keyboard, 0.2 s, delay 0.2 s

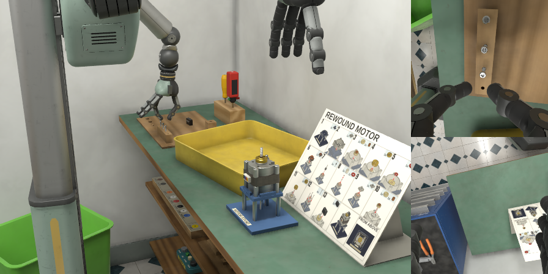R 157 178 933, 0 100 0, -21 0 98, 126, tips 0 -75 145, 23 74 147, 0 74 147, -23 74 147. L -175 621 2076, -11 99 -4, 94 11 31, 16, tips 0 18 145, 23 -101 131, 0 -16 147, -23 -101 131. Base. Camera 1528, -1 32 95, 100 3 0

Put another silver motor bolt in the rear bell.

L> x1
